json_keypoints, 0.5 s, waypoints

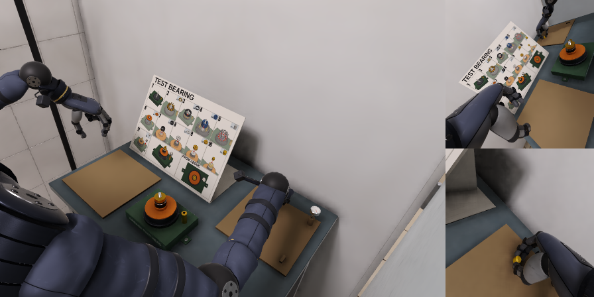R 656 -359 852, 0 0 -100, 100 9 0, 10, tips 16 37 121, 23 63 124, 6 61 123, -10 40 62, -21 39 56. L 485 196 1012, 0 0 -100, -77 63 0, 43, tips 15 -18 124, 24 -76 125, 7 -75 125, -10 -40 66, -21 -39 59. Base. Camera 20 -510 1568, 70 37 -62, 51 -86 6
{"right": {"points": [655.8, -358.7, 972.4, 641.1, -360.0, 852.3, 671.0, -357.3, 852.4], "thumb": [15.9, 37.3, 121.5], "index": [22.8, 63.5, 124.2], "middle": [6.0, 61.3, 123.1], "ring": [-9.6, 40.3, 62.3], "little": [-20.6, 39.0, 56.1]}, "left": {"points": [484.2, 196.0, 1131.7, 460.3, 215.7, 1011.6, 509.0, 175.7, 1011.9], "thumb": [15.1, -17.7, 124.3], "index": [24.2, -76.2, 125.4], "middle": [6.6, -75.3, 124.8], "ring": [-9.8, -40.1, 66.2], "little": [-21.0, -38.9, 59.4]}, "base": [0.0, 0.0, 0.000]}

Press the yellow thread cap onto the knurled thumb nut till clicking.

{"right": {"points": [655.5, -358.4, 979.2, 645.9, -359.2, 859.2, 665.9, -357.5, 859.2], "thumb": [16.5, 45.3, 119.6], "index": [22.8, 56.9, 123.1], "middle": [5.9, 56.5, 122.4], "ring": [-9.5, 40.8, 58.1], "little": [-20.9, 40.1, 52.3]}, "left": {"points": [484.1, 196.0, 1131.8, 460.3, 215.6, 1011.7, 508.8, 175.8, 1012.0], "thumb": [15.1, -18.1, 124.3], "index": [24.2, -75.4, 125.4], "middle": [6.6, -75.4, 124.8], "ring": [-9.9, -40.1, 65.6], "little": [-20.7, -38.8, 59.5]}}
